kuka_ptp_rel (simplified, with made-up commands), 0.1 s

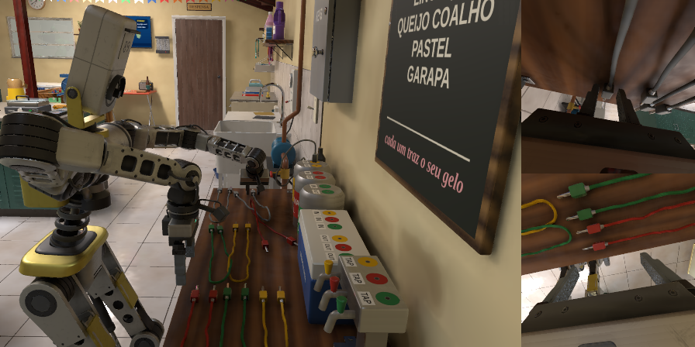R joints -29 121 24 126 108 -68 46, 344 -291 102, 0 0 -100, 0 -100 0, 110. L joints 76 53 -87 80 53 -99 -59, 492 454 19, -4 57 -82, -100 -6 0, 32. Torso joints 409. Base. Camera 489 -1087 553, 2 96 -28, 100 -1 2

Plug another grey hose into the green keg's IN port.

L: PTP_REL {A1 -0.12, A2 0.26, A3 0.14, A4 0.35, A5 -0.04, A6 0.31, A7 0.30}
L: GRIP(0.0)
